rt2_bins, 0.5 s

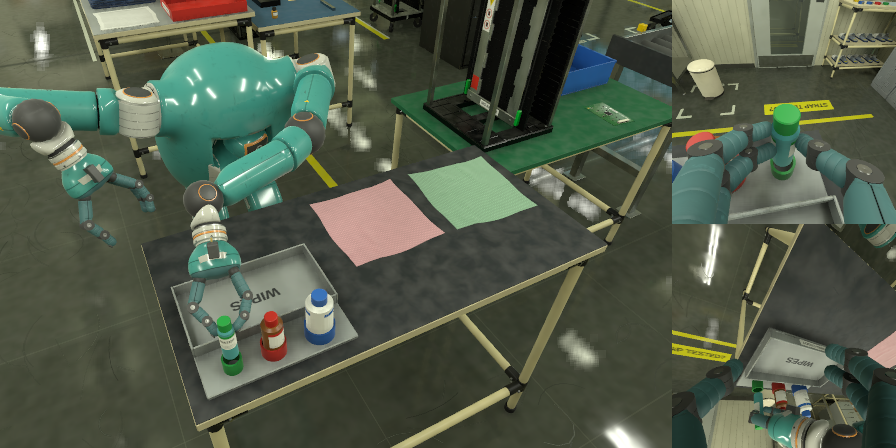R 442 -321 174, 29 36 -89, -53 83 16, 80, tips 0 -49 145, 12 48 147, -12 48 147. L 720 -219 117, 84 -15 -52, -18 -98 0, 18, tips 0 19 145, 12 -18 146, -12 -14 146. Base. Camera 1265 -288 798, -67 34 -66, 45 89 1

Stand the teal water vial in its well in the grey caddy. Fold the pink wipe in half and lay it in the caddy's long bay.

0 128 128 128 128 128 128 92 128 128 128 128 128 128 128 128 128 133 127 120 128 128 128 249 128 128 128 128 128 128 128 128 128 128 128 128
